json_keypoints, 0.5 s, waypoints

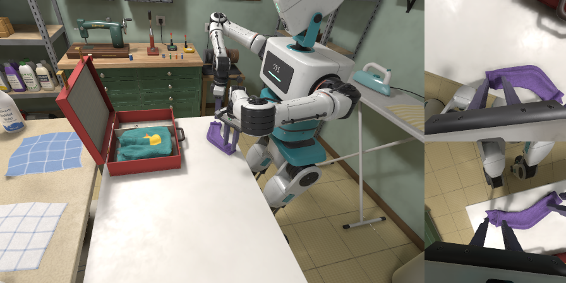R 297 -194 73, 0 0 -100, 41 91 0, 37. L 295 11 33, 0 0 -100, 48 -88 0, 37. Base. Camera 618 729 681, -24 -74 -63, -96 26 7
{"right": {"points": [297.0, -193.5, 192.6, 285.0, -219.5, 72.7, 308.4, -167.7, 72.6]}, "left": {"points": [296.0, 10.8, 153.1, 309.2, -13.9, 33.0, 281.8, 35.7, 33.2]}, "base": [0.0, 0.0, 0.000]}

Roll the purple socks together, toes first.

{"right": {"points": [297.1, -193.4, 192.6, 284.9, -219.4, 72.7, 308.3, -167.7, 72.5]}, "left": {"points": [296.3, 10.4, 137.8, 309.0, -13.0, 17.8, 283.0, 33.9, 17.9]}, "base": [-0.1, 0.0, 0.000]}
